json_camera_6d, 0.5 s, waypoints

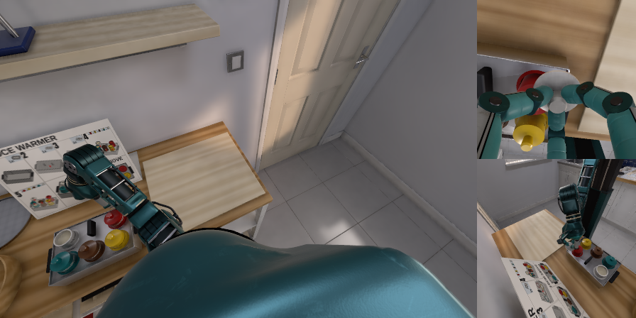R -457 142 632, 1 58 82, 99 -9 5, 12, tips 0 -13 151, 13 7 151, -13 7 151. Base. Camera 1606, 0 -58 -82
{"arm": {"position": [-0.457, 0.142, 0.632], "rotation": [-0.104, -0.811, 0.576, 0.995, -0.089, 0.054], "gripper": 0.012, "thumb": [0.000, -0.013, 0.151], "index": [0.013, 0.007, 0.151], "middle": [-0.013, 0.007, 0.151]}, "base": [0.000, 0.000, 0.000]}

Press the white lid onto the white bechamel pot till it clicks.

{"arm": {"position": [-0.586, 0.217, 0.570], "rotation": [-0.105, -0.809, 0.578, 0.994, -0.088, 0.058], "gripper": 0.018, "thumb": [0.000, 0.011, 0.135], "index": [-0.018, -0.010, 0.127], "middle": [0.018, -0.010, 0.127]}, "base": [0.000, 0.000, 0.001]}
